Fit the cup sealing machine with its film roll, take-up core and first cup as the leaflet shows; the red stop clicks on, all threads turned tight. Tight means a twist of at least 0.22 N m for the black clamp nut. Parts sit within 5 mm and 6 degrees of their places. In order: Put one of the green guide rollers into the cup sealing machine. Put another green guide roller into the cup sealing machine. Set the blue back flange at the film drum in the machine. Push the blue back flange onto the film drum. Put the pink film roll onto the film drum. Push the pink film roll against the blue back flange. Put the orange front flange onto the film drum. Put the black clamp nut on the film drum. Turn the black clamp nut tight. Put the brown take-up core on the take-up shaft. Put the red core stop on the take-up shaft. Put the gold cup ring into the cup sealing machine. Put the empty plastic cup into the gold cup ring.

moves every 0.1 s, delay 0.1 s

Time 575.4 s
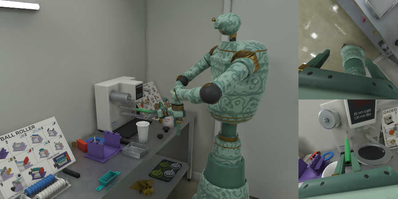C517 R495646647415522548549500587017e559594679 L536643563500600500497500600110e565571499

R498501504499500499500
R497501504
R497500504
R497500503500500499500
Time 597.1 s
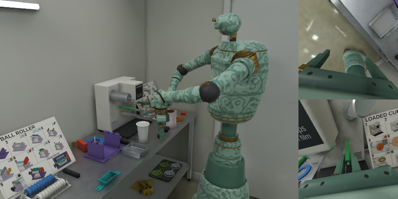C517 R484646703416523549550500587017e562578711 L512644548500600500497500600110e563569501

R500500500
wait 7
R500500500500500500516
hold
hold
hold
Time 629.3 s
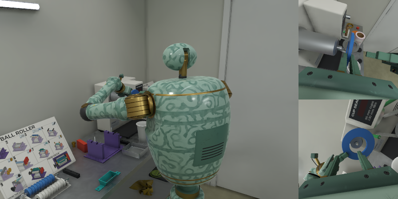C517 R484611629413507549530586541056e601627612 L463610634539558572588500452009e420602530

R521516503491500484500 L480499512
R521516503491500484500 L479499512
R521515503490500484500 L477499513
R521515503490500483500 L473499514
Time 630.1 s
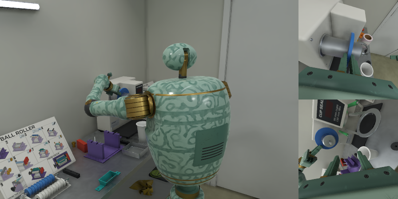C517 R503624632428557541567571519056e612608619 L442610647540558571587500451009e425599538

R522515503490500484500 L473499516
R523515502490500484500 L478499512
R523514502490500483500 L486499508
R523513501490500483500 L493499504
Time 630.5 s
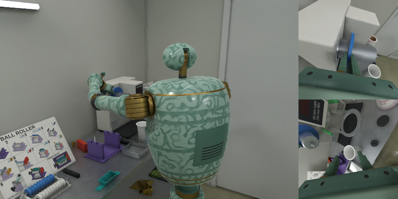C517 R512630633444577532583555511056e614601621 L430610653540558571587500451009e431593547

R523513501491500483500 L497499501
R524513502491500484500
R524513502490500484500
R524513502490500483500
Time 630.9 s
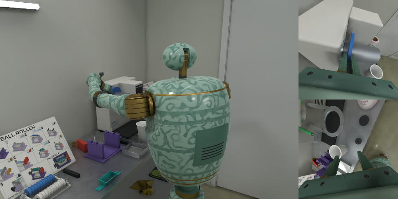C517 R522636634465591520594535505056e613596622 L428610654539558572588500452009e433591548

R523512501491500483500
R518509501493500487500
R509504500
R503500499499500498500
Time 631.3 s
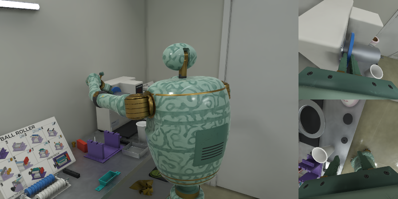C517 R531641635486599508599514502056e611593623 L428610654539558572588500452009e433591548

hold
hold
R500500500
L500499500
L499498500
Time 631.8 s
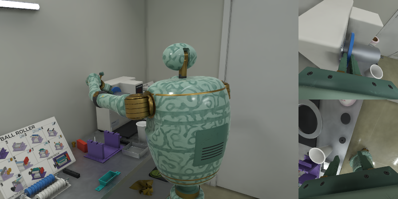C517 R532641635488599507599512501056e610593623 L428610654539558572588500452009e433591548

L498498501
L497499501500500500500
L497499502
L496499502
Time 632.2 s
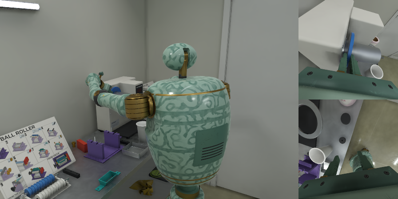C517 R532641635488599507599512501056e610593623 L427610655539558571588500452009e434589550

L496499502
L496498502
L497499501
L496499502
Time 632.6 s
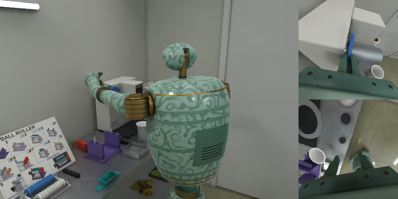C517 R532641635488599507599512501056e610593623 L426610655540558571587500451009e438585553

hold
L499500500
hold
L499499500
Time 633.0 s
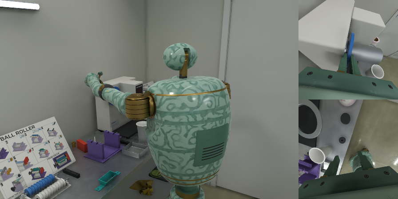C517 R533641635488599507599512501056e610593623 L426610655539558571587500451009e439584553

hold
L499499500500500500500
hold
R503501500499500498500 L499499500501499500510
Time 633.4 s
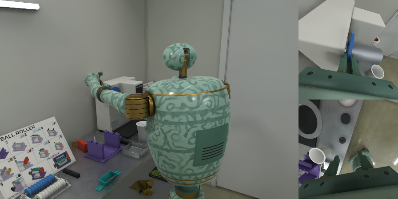C517 R532641635488599507599512501056e610593623 L426610655540558571587500451009e438585553

R509504500496500494500 L500499500501499500506
R513507502495500491500 L497498501
R510506502495500492500 L497498499
R507503500497500495500 L495495494
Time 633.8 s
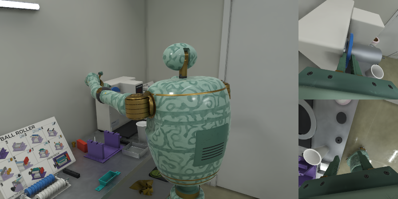C517 R536643635495600502600505501056e610592624 L426610655540558571587500451014e437586552

L491489487
L490484480
L494482473
L504486469
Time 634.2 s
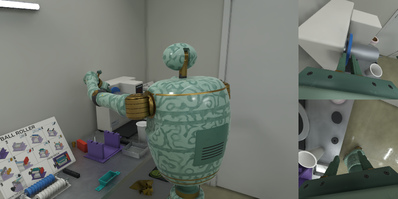C517 R538644635500600500600500501056e609591624 L424606651539558572588501452015e431589547

L519492469499501500500
L528499468497501501500
L528509465493501503500
L521518463489501505500
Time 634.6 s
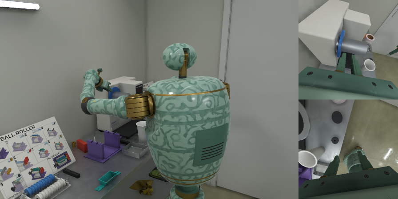C517 R537644635500600500600500501056e609591624 L430602639538559571588501452015e420596533

L512526461486501507500
L505529460484501509500
L502531459483501509500
L501531458482501509500
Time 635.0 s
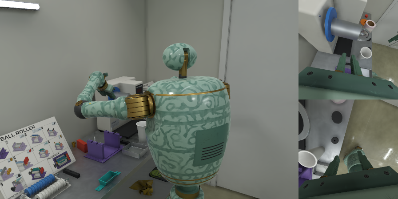C517 R537644635500600500600500501056e609591624 L436611623531574559588501452015e415596523

L501531458482500509500
L501530457481500510500
L501530457481501510500
L500529458482501510500
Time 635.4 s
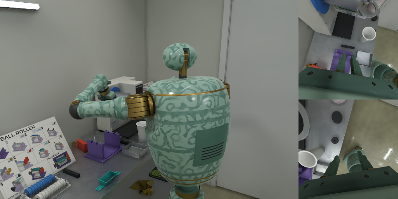C517 R537644635500600500600500501056e609591624 L436624606520590539588501452015e412594517

L500529457482500510500
L500528458482500509500
L500525462484500508500
L500520469487500507500
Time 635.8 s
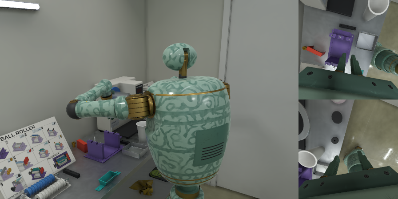C517 R537644635500600500600500501056e609591624 L436636589508599515587501451015e410593513

L500514478491500505500
L500508487494500503500
L501503494
hold
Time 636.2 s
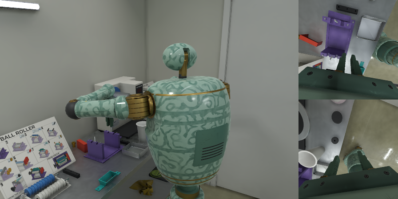C517 R537644635500600500600500501056e609591624 L436642580500600502588501452015e410592512

hold
hold
R500500500 L500500499
R500501500e499499499 L500501500e501497500
Re499497498 Le502495499
